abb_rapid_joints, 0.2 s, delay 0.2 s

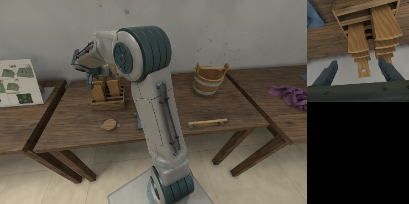R joints 7 20 24 99 -53 46 80, 654 23 260, 53 -35 -78, 55 84 0, 87. Torso joints 464. Base. Camera -8 108 677, 60 -36 -71, -52 -85 0
MoveAbsJ [7.2,20.3,24.0,98.6,-53.1,46.3,79.5], vmax, fine, tool0;
g_MoveTo 86.7;
Set_torso [463.6];
Set_base [0.0,0.0,0.0];

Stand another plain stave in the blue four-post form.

MoveAbsJ [1.7,27.6,25.3,90.9,-55.2,46.4,76.5], vmax, fine, tool0;
